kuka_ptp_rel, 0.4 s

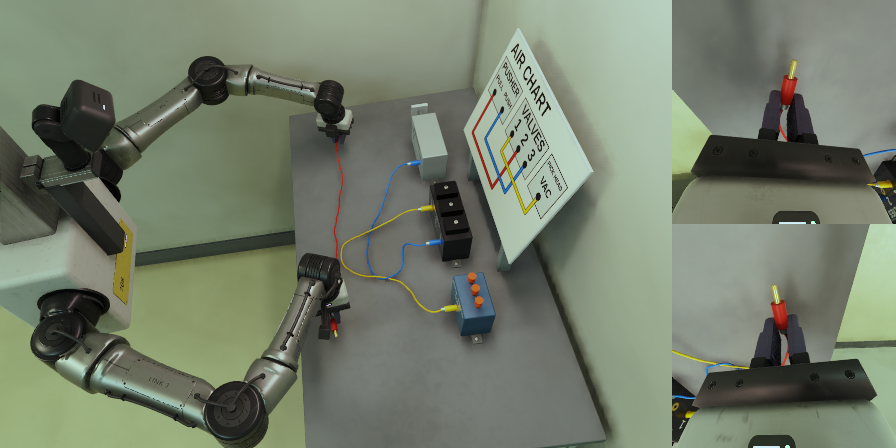R joints 85 37 -91 97 81 -93 149, 544 -190 54, 1 -14 -99, -100 -3 0, 12. L joints 96 39 -112 63 94 -76 86, 666 383 57, 7 13 -99, 89 -46 0, 12. Torso joints 279. Base. Camera 598 -708 1141, 0 58 -81, 98 -17 -12

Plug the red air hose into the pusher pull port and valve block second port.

R: PTP_REL {A1 3.10, A2 0.64, A3 0.57, A4 1.46, A5 1.55, A6 -1.22, A7 -11.50}
R: GRIP(0.0)
L: PTP_REL {A1 3.29, A2 4.29, A3 1.09, A4 7.41, A5 -0.91, A6 -1.42, A7 -8.90}
L: GRIP(0.0)
SET_torso({t1 2.7})
